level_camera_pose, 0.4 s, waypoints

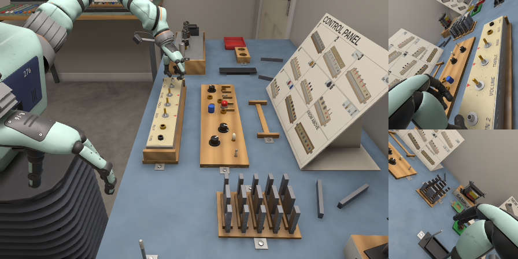R -163 261 245, 0 100 0, 100 0 -1, 81, tips 13 -10 103, 18 89 104, 3 90 105. L -70 389 819, -2 100 -8, -76 3 65, 16, tips 14 -19 91, 14 -59 91, 6 -37 62. Base. Camera 457, -1 59 81, 100 1 0
R459565311500600500600500499081t500500500i500500500m500500500 L482597455498600492424503565016t500500500i500500500m500500500 B500500500

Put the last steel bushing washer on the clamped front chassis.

R459565311499600500600501499081 L503599455492591460407508536017t500501500
